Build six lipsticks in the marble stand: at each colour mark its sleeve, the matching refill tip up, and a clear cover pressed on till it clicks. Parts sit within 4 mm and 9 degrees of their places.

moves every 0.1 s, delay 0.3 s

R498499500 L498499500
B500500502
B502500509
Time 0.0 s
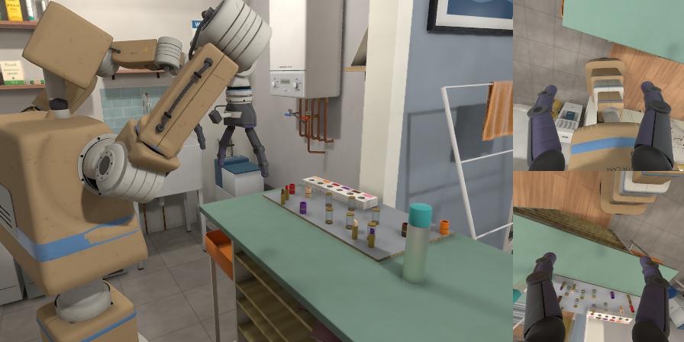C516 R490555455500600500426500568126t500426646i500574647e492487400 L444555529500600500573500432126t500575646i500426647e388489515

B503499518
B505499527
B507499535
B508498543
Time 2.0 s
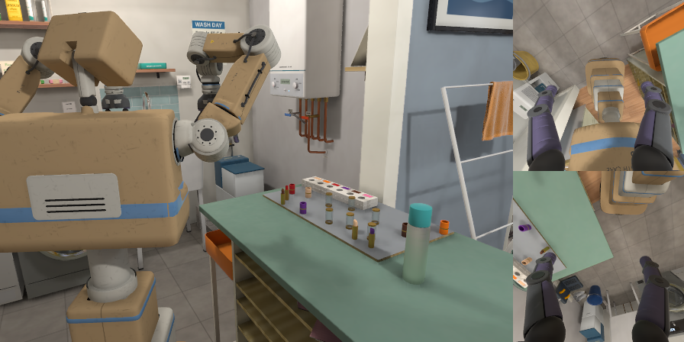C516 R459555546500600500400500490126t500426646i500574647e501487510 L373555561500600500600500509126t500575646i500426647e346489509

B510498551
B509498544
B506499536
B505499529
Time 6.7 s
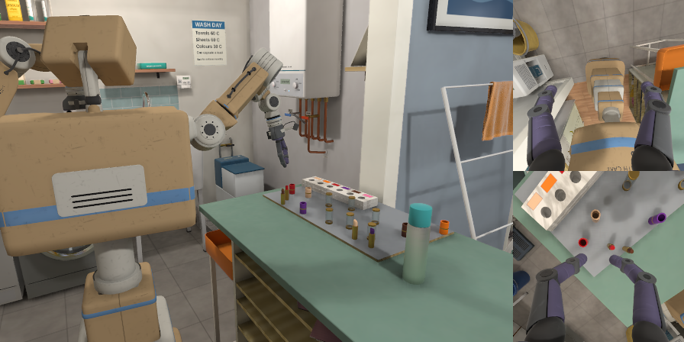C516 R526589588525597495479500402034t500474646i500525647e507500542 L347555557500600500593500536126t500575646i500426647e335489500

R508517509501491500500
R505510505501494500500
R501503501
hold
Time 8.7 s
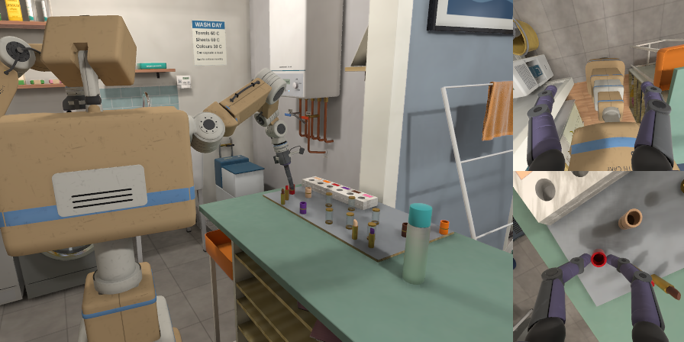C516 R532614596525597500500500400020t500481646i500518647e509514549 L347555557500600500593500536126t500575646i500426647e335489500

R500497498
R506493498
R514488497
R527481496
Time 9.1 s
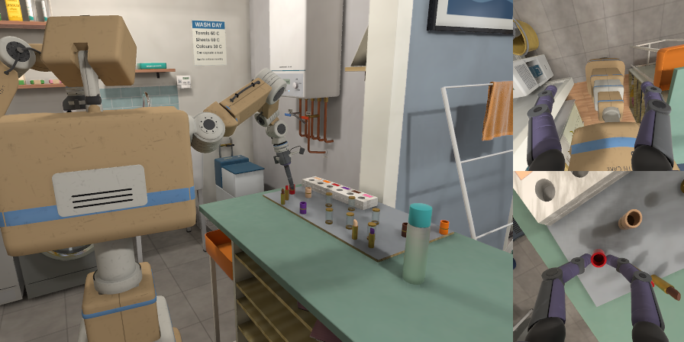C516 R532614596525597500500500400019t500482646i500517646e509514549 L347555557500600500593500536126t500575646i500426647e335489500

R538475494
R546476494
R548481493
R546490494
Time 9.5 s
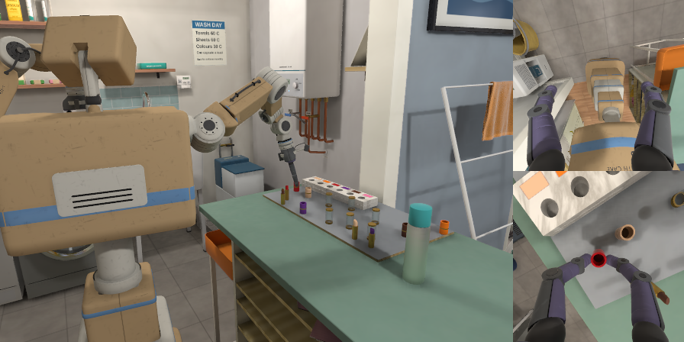C516 R541608595525597500500500400019t500482646i500517646e511512546 L347555557500600500593500536126t500575646i500426647e335489500

R543497494
R531502495
R520503496
R508501497
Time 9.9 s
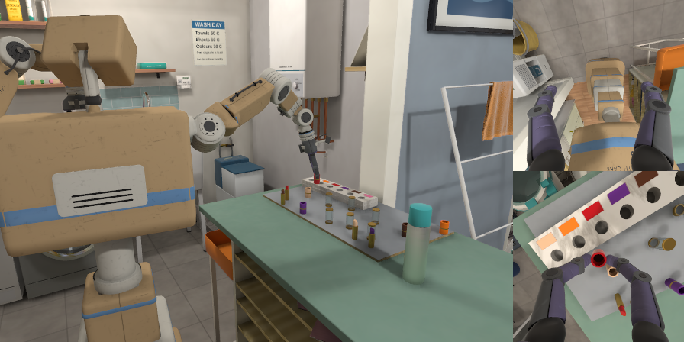C516 R561602593525597500500500400019t500482646i500517646e513516547 L348555557500600500593500536126t500575646i500426647e335489500

hold
R499498498
R499498498
hold
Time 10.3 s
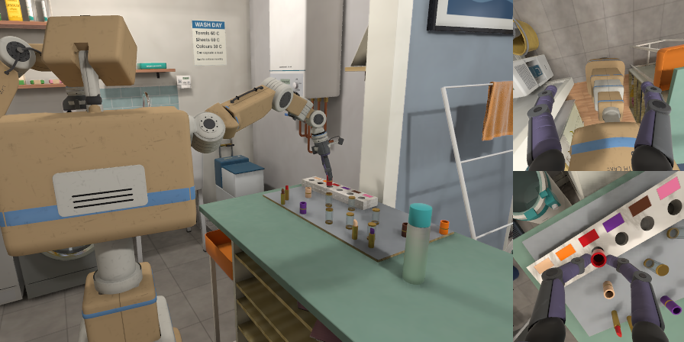C516 R569604591525597500500500400019t500482646i500517646e514520548 L348555557500600500593500536126t500575646i500426647e335489500

R499500498
R500501498
R500502498
R499503498
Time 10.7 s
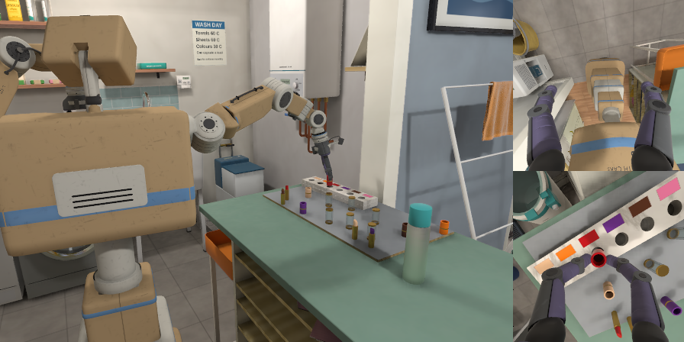C516 R569604591525597500500500400019t500482646i500517646e514520548 L348555557500600500593500536126t500575646i500426647e335489500

R499504498
R499504498
R499504498
R499504497t500507498i500490497
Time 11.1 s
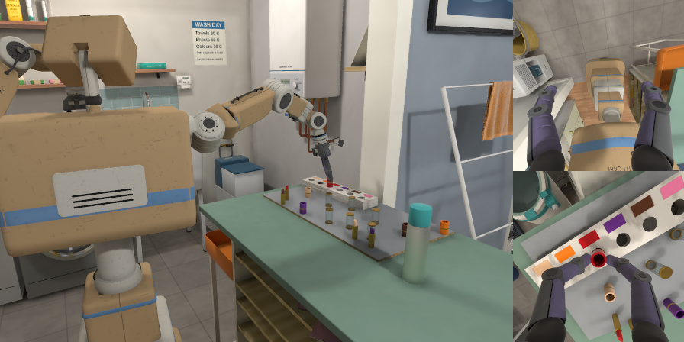C516 R570606592525597500500500400019t500482646i500517646e515522548 L347555557500600500593500536126t500575646i500426647e335489500

R499503497t500502499i500497499
R499503498t500499500i500501500
Rt500497500i500503500
Rt500495500i500505500
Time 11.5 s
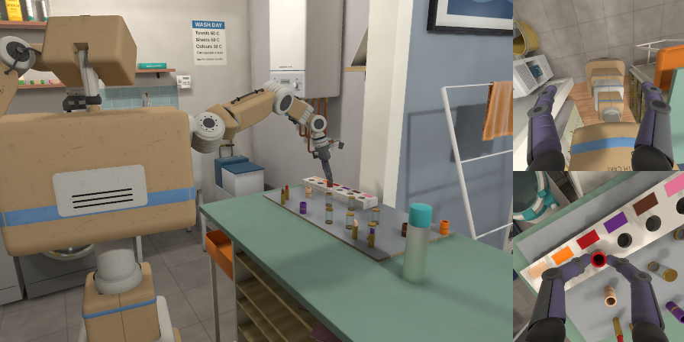C516 R570609591526597500500500400019t500482646i500518646e515523548 L348555557500600500593500536126t500575646i500426647e335489500

Rt500493500i500507500
Rt500495500i500505500
Rt500498500i500502500
hold
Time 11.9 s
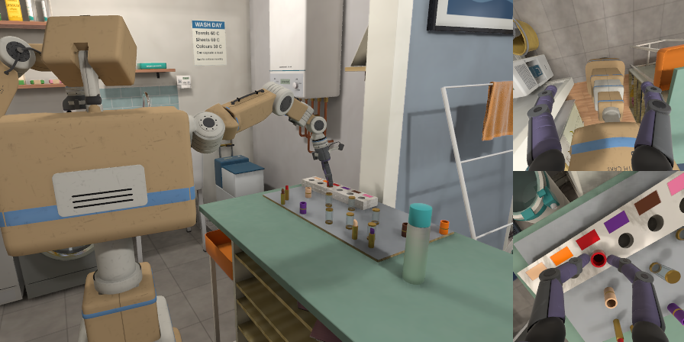C516 R570609592525597500500500400030t500476646i500523647e515523549 L347555557500600500593500536126t500575646i500426647e335489500

R498498497
hold
hold
R499497498
hold
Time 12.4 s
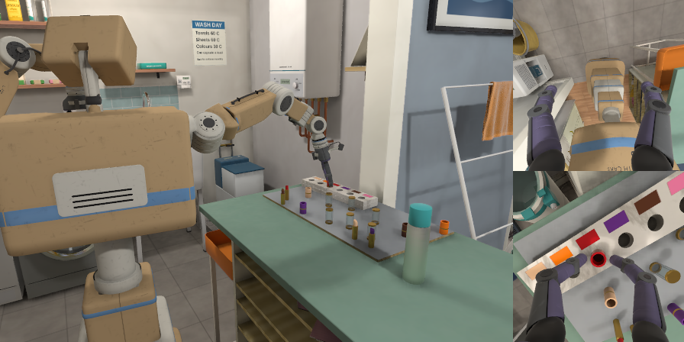C516 R569609591525597500500500400034t500474646i500525647e515523548 L347555557500600500593500536126t500575646i500426647e335489500

hold
R493490496500497500500
R486483493500494500500
R475483489500489500500
R466488485500485500500
R462493484500484500500
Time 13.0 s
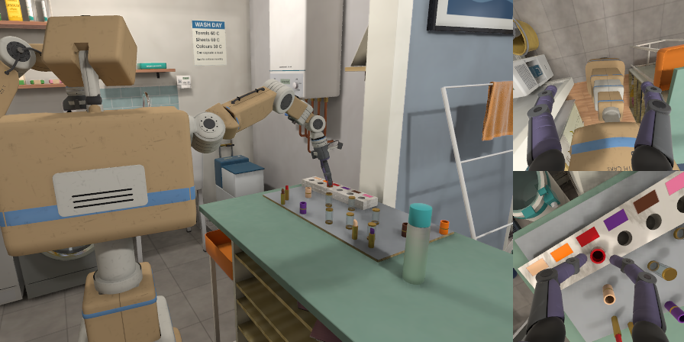C516 R567606591526597501505500400034t500474646i500525647e516518546 L348555557500600500593500536126t500575646i500426647e335489500

R464497484500484500500
R472498488499487500500
R482498492499492501500
R490499496500496501500
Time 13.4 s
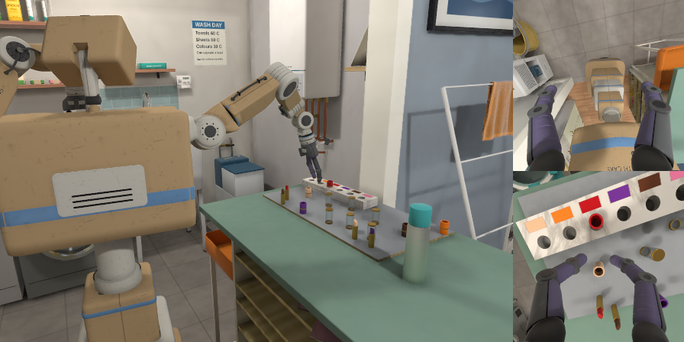C516 R552603585525596508527501404034t500474646i500525647e518507534 L347555557500600500593500536126t500575646i500426647e335489500

R496499498
hold
hold
hold
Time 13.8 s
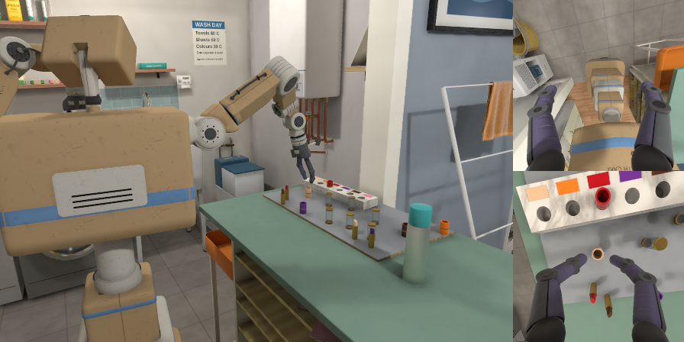C516 R547603584524597509535500406034t500474646i500525647e518505531 L348555557500600500593500536126t500575646i500426647e335489500

hold
hold
R500499499
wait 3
R500508499
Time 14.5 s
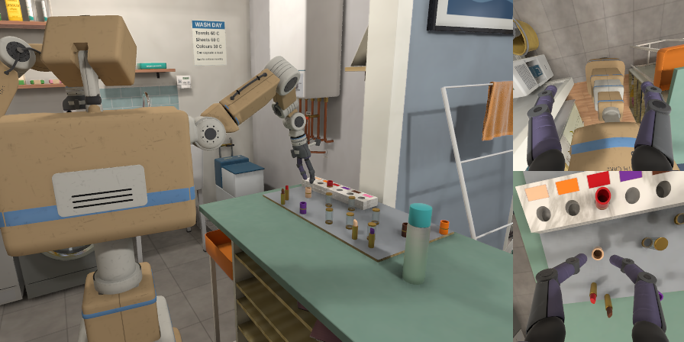C516 R547604584524597509535500406034t500474646i500525647e518505531 L347555557500600500593500536126t500575646i500426647e335489500

R500517499
R500520499
R499517498t500505500i500495500
R499511498
R499505498500500500500t500505500i500495500
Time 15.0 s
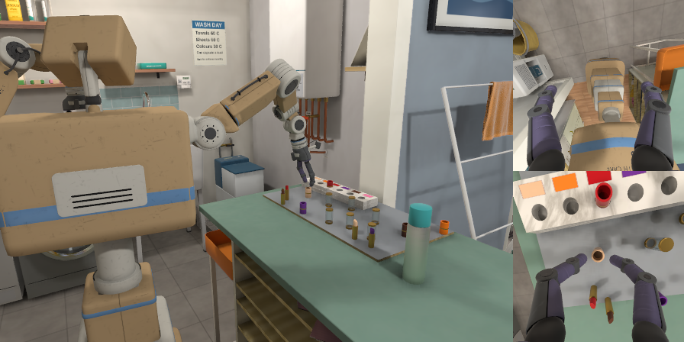C516 R547609584524597509535500406034t500474646i500525647e519509533 L347555557500600500593500536126t500575646i500426647e335489500

R499501498t500505500i500495500
Rt500505500i500495500
Rt500505500i500495500
Rt500503499i500495499
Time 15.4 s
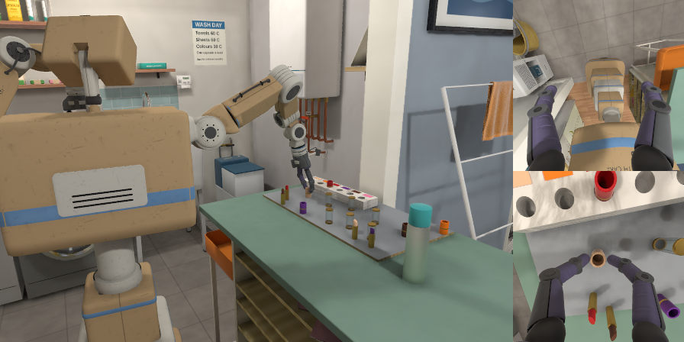C516 R547614584524597509535500406024t500480646i500520647e520512534 L347555557500600500593500536126t500575646i500426647e335489500

Rt500505497i500490496
Rt500508496i500486494
hold
Rt500509497
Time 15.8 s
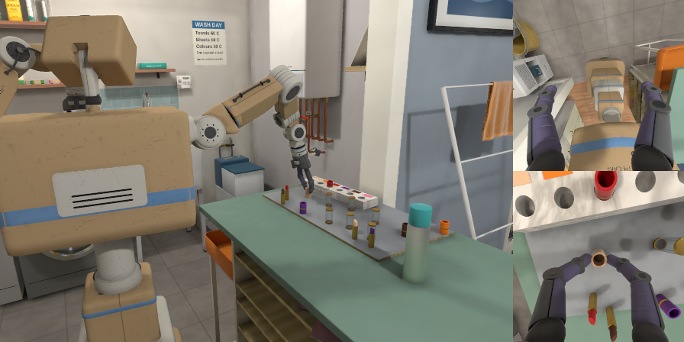C516 R547614584524597509535500406020t500482647i500519647e520512534 L347555557500600500593500536126t500575646i500426647e335489500

R500497499
R501492504500498500500
R502485510500496500500
R504476520500493500500
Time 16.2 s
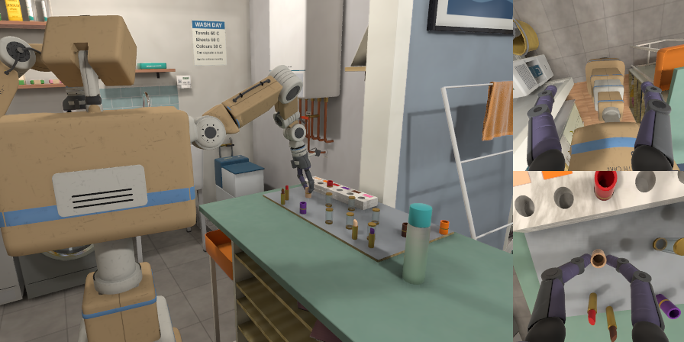C516 R547614584524597509535500406018t500482646i500517646e520512534 L348555557500600500593500536126t500575646i500426647e335489500

R506472528500490500500
R508476536501487500500
R509486539501486500500
R509495538500487500500
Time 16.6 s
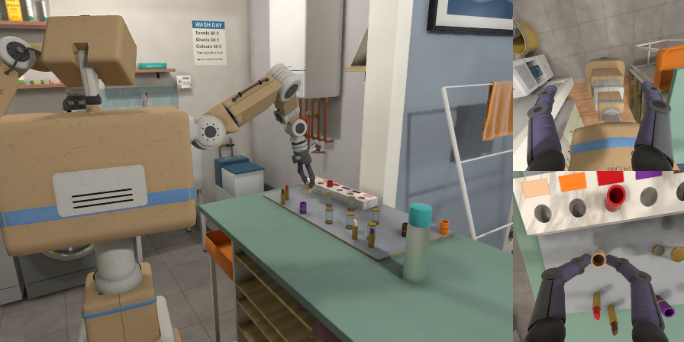C516 R549607591523597510542500409018t500482646i500517646e516510538 L347555557500600500593500536126t500575646i500426647e335489500

R508501533501488500500
R506503523501491500500
R503502512501495499500
R501500505
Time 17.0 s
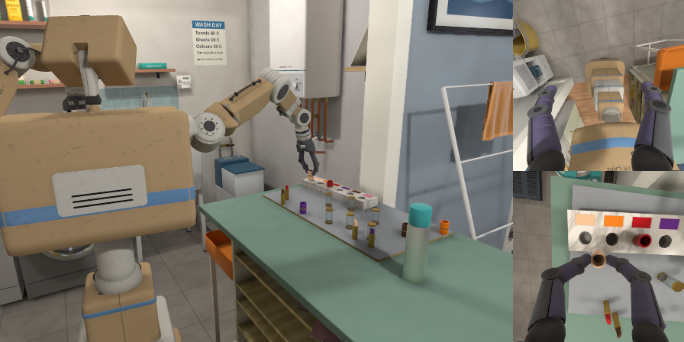C516 R553603608520597514559499419018t500482646i500517646e510517550 L348555557500600500593500536126t500575646i500426647e335489500

R499498500501499500500
hold
hold
hold
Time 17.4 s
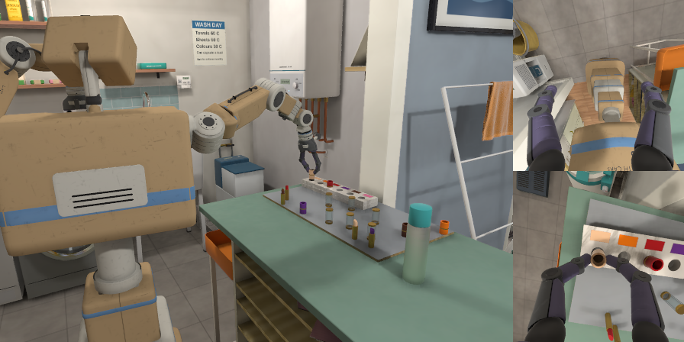C516 R555604614520597516564500424018t500482646i500517646e509520553 L347555557500600500593500536126t500575646i500426647e335489500

hold
hold
R499498497
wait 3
R499498498
R499500498
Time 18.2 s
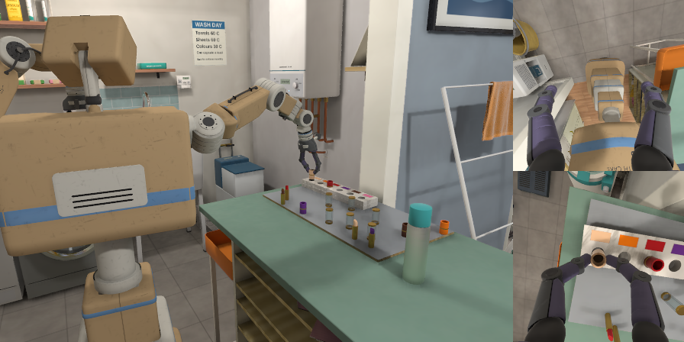C516 R555604614519597516565500424018t500482646i500517646e509520553 L347555557500600500593500536126t500575646i500426647e335489500

R499501499
R500503498
R500503498
R499503498
R498503498
R499503498
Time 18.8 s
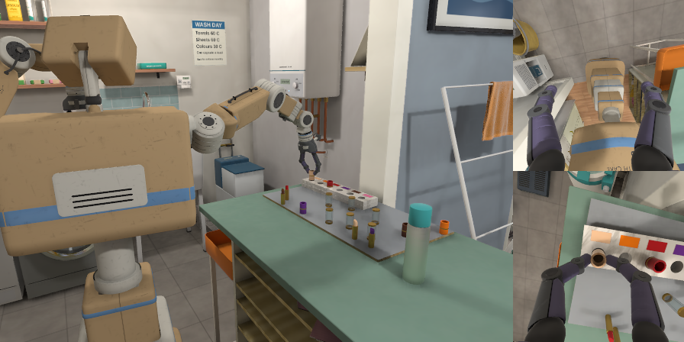C516 R555606614519597516565500424018t500482646i500517646e509522554 L347555557500600500593500536126t500575646i500426647e335489500

R499504498t500505499i500494498
R499504498t500501500i500499500
R499502497t500498500i500502500
Rt500496500i500504500
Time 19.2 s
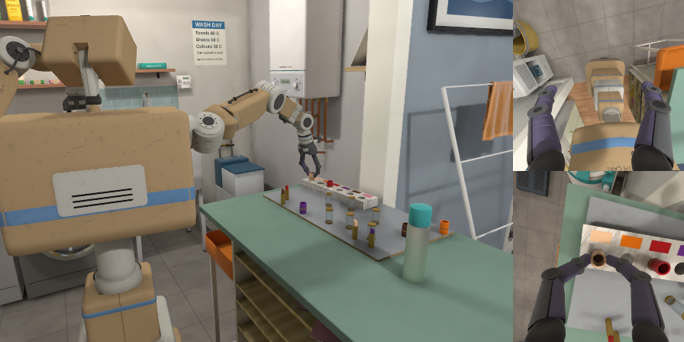C516 R555608614519597516565500424018t500482646i500517646e509523554 L347555557500600500593500536126t500575646i500426647e335489500

Rt500493500i500506500
R499498498i500506500
Rt500497500i500504500
hold
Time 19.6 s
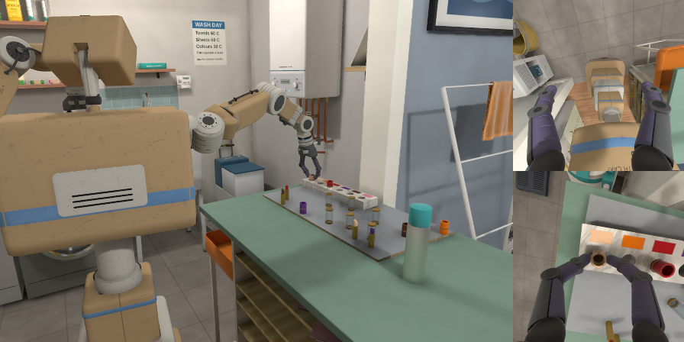C516 R555610614519597516565500424025t500479646i500520646e509524554 L347555557500600500593500536126t500575646i500426647e335489500

R499493498
R499485498
R500480494
R502480489
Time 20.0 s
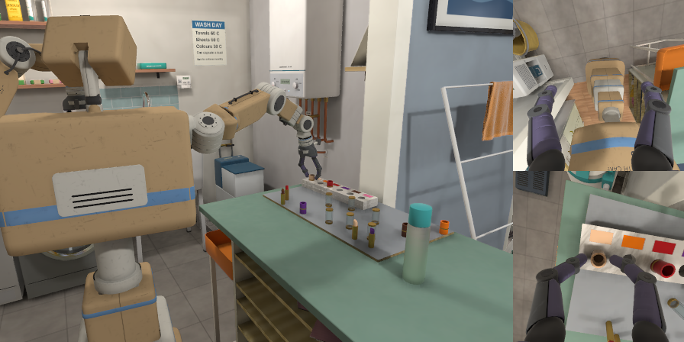C516 R555610614519597516565500424034t500474646i500525647e509523554 L347555557500600500593500536126t500575646i500426647e335489500

R508484480500501500500
R515491468500503500500
R519497458500503500500
R521499452500503500500
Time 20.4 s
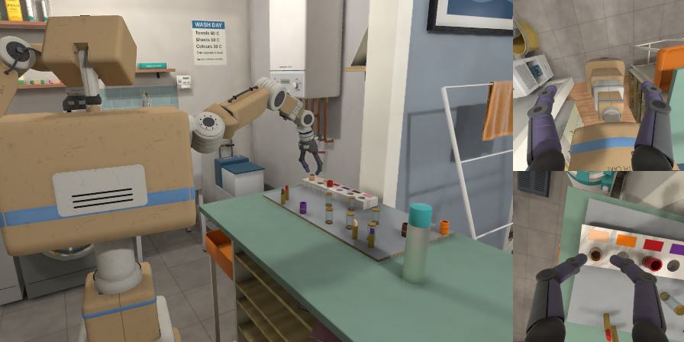C516 R556602611520597517565500424034t500474646i500525647e511517550 L347555557500600500593500536126t500575646i500426647e335489500

R521498451500503500500
R521498451500503500500e519495466
R521499452499503499500e515496469
R521499452499503499500
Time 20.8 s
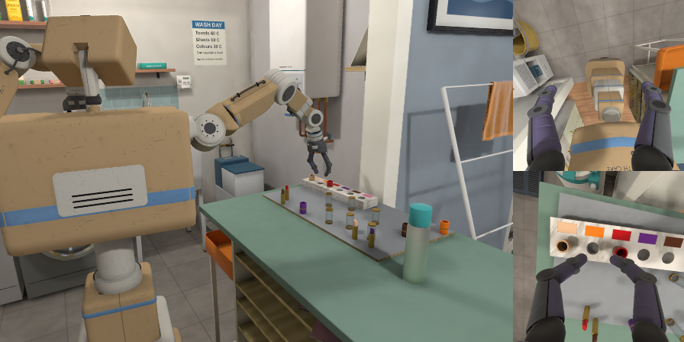C516 R565602593520597516561501421034t500474646i500525647e520512535 L348555557500600500593500536126t500575646i500426647e335489500

R522499451499503500500
R522499451500503500500
R522499451500504500500
R522499452499504500500
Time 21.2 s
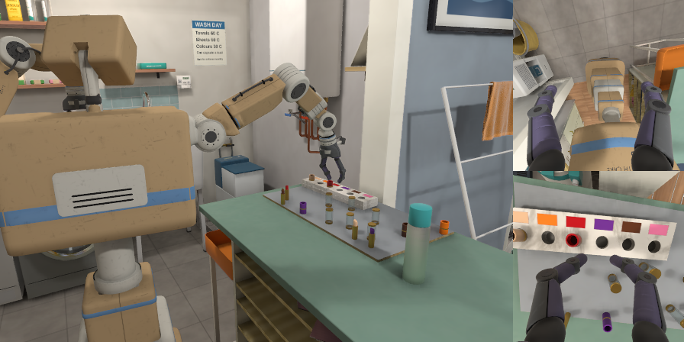C516 R574602573521597515558500418034t500474646i500525647e525509520 L347555557500600500593500536126t500575646i500426647e335489500

R522499453499503500500
R522499453500503500500
R521499453500503500500
R522499451500503499500
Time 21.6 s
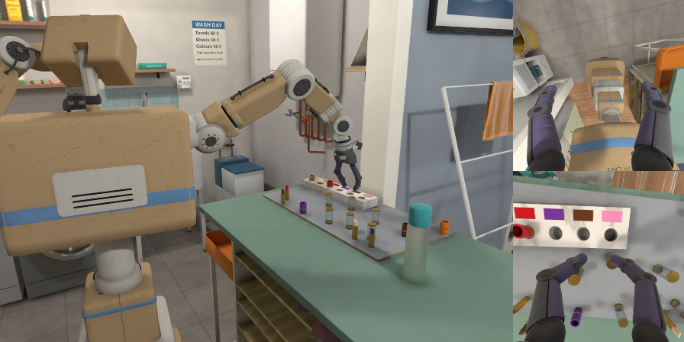C516 R583603552522597514553500415034t500474646i500525647e527507509 L347555557500600500593500536126t500575646i500426647e335489500

R522499452500503499500
R522499452500503500500
R522499453499503500500
R522499452499503500500
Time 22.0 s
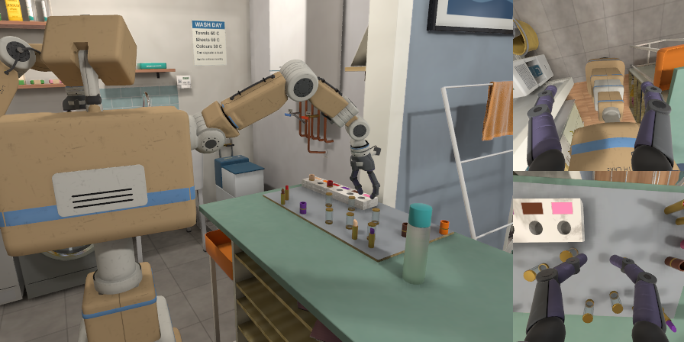C516 R593603531522597513550500413034t500474646i500525647e528509500 L347555557500600500593500536126t500575646i500426647e335489500

R521499453500503500500
R521499455500503499500
R517499463500503499500
R511499475
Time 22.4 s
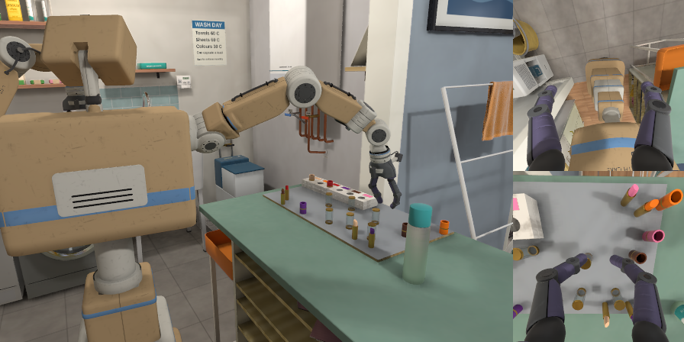C516 R602603511522597512546501411034t500474646i500525647e531515493 L348555557500600500593500536126t500575646i500426647e335489500

R506498485
hold
hold
hold
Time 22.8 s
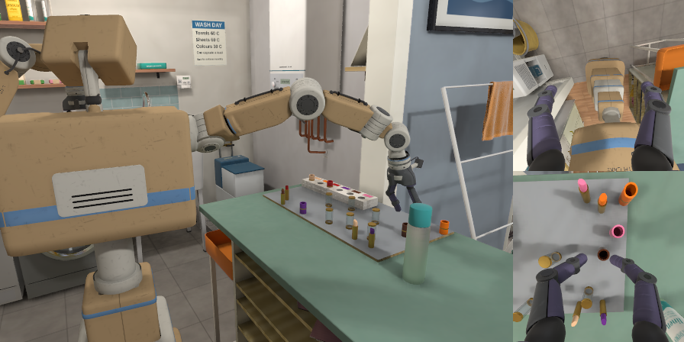C516 R609604497523597512543501410034t500474646i500525647e532521490 L348555557500600500593500536126t500575646i500426647e335490500

hold
hold
R499499499
R499499500
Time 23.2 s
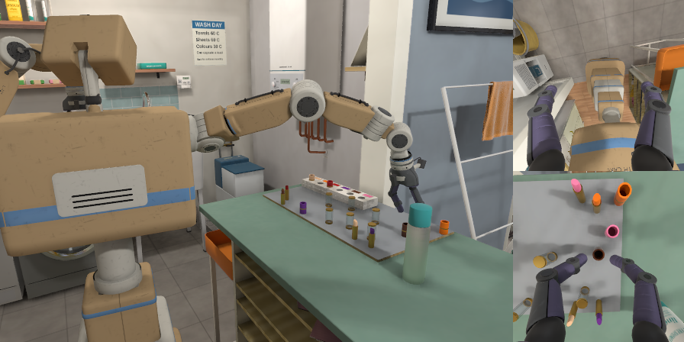C516 R609603496523597511543500410034t500474646i500525647e532521490 L347555557500600500593500536126t500575646i500426647e335490500

hold
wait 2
R499509498
R499518497
R499520498
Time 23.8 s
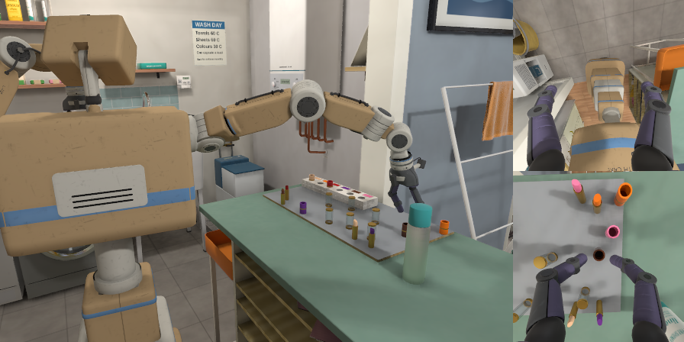C516 R609604497523597511543500410034t500474646i500525647e532521490 L347555557500600500593500536126t500575646i500426647e335490500

R499518499t500505500i500495500
R499512499
R499505499t500505500i500495500
Rt500505500i500495500
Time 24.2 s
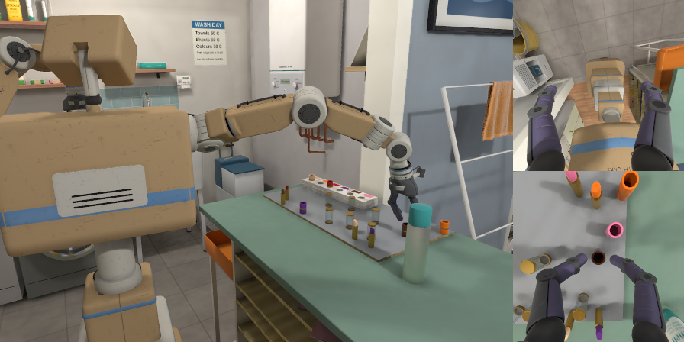C516 R609612496523597512543500410032t500476646i500524647e534526489 L348555557500600500593500536126t500575646i500426647e335490500

R498499498t500505500i500495500
Rt500503500i500498500
Rt500503498i500495498
Rt500506497i500490496
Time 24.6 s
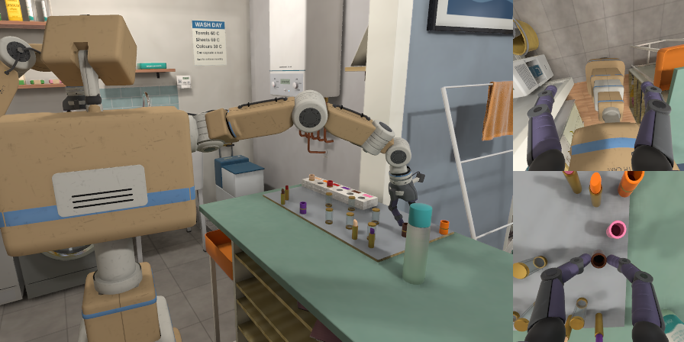C516 R609614496523597511543500410021t500481647i500519647e534527489 L347555557500600500593500536126t500575646i500426647e335490500

Rt500509497i500486495
hold
R499498499t500509497
R499497500
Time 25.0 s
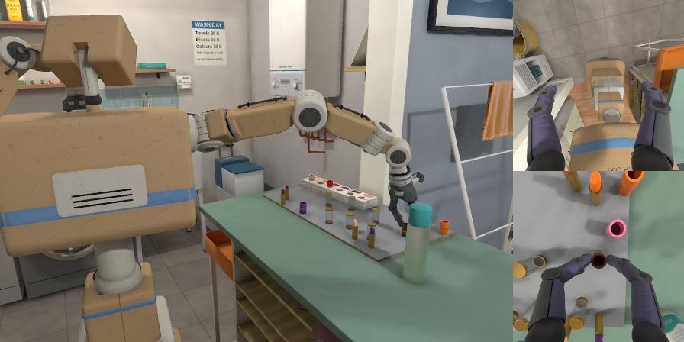C516 R609614496523597511543500410019t500482646i500518646e534527489 L348555557500600500593500536126t500575646i500426647e335490500

R497491505
R494484512t500506498i500491497
R490473522t500503499i500495499
R486466532e492472511
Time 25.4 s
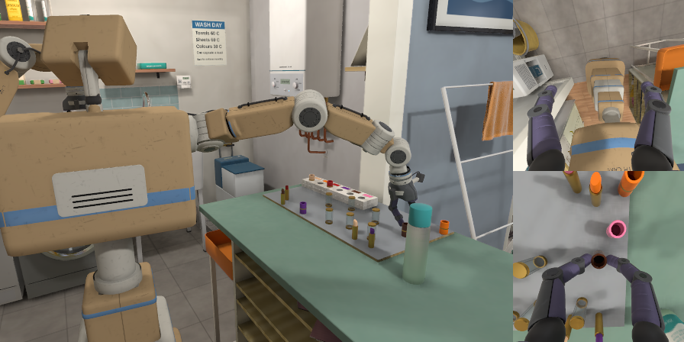C516 R609613497523597511543500410019t500483646i500518646e534526490 L348555557500600500593500536126t500575646i500426647e335490500

R484468539i500494498
R483476543t500505498i500492497
R483487545t500506498i500490497
R483496544t500507497
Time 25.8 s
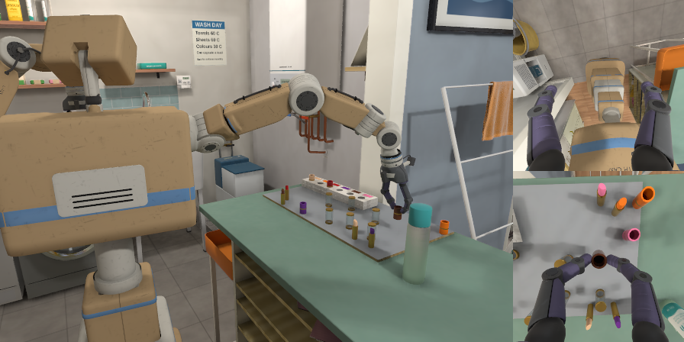C516 R604601511524596511543500410020t500482646i500519647e530514494 L347555557500600500593500536126t500575646i500426647e335490500

R483502543i500490497
R483503544
R483504543t500505498i500492497
R482506544t500503499i500494498
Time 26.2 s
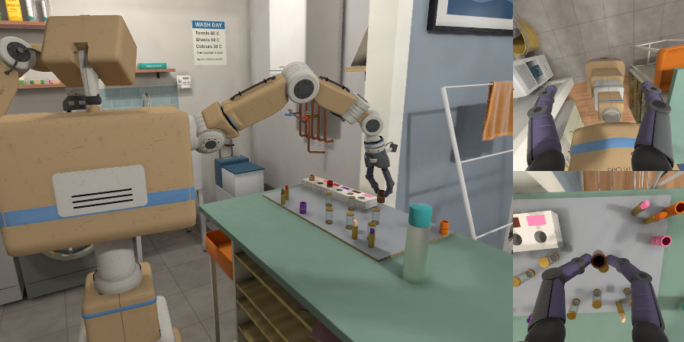C516 R597598531523597511543500410019t500483646i500518647e528509503 L348555557500600500593500536126t500575646i500426647e335490500

R483507543
R484506544
R485505541
R485504537
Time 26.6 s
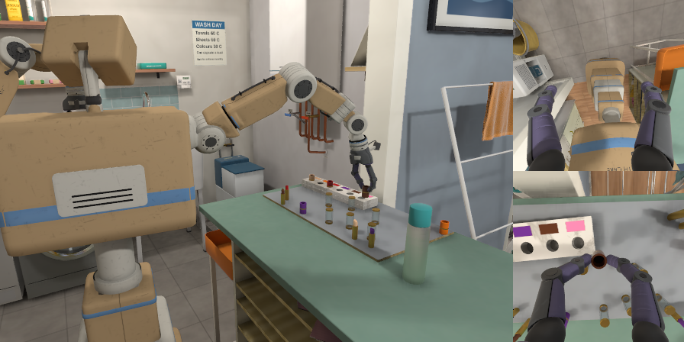C516 R590601551523597511543500410020t500482646i500518646e528510514 L347555557500600500593500536126t500575646i500426647e335489500

R489502526
R493501516
R496500506
hold
